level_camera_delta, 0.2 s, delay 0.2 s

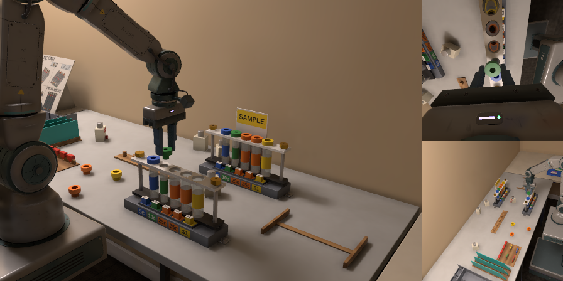R -114 386 1020, 0 100 0, -63 0 -78, 35. Base. Camera 582, 1 33 94, 100 -2 0

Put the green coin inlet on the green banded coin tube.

R496516495499500500490 B500500500
